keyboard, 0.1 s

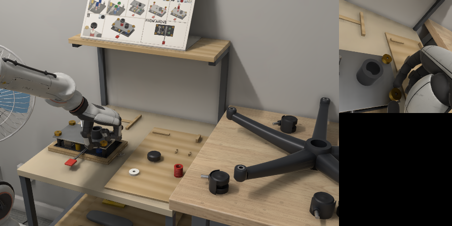R -220 729 1233, 3 100 3, 84 -4 55, 16, tips 22 39 155, 28 91 157, 9 63 103, -14 59 91, -31 57 82. Base. Camera 785, 0 44 90, 100 -1 0

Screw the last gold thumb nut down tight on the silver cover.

> x8 thumb -3 3 0 index 4 -3 0
